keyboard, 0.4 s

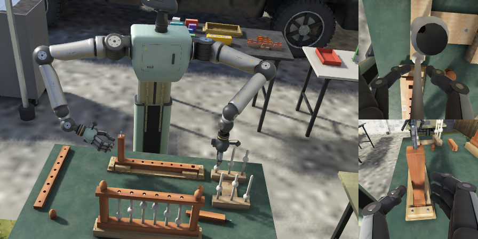R -245 1260 1541, 93 37 -7, -7 -2 -100, 44, tips 0 -32 145, 23 30 147, 0 30 147, -23 30 147. L 323 1291 1501, 0 100 0, -5 0 -100, 26, tips 0 23 145, 23 -103 129, 0 -21 146, -23 -103 129. Base. Camera 2199, 5 57 82, 100 -9 0

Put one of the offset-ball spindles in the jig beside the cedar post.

R> a6 r3 w1 x1 L> r1
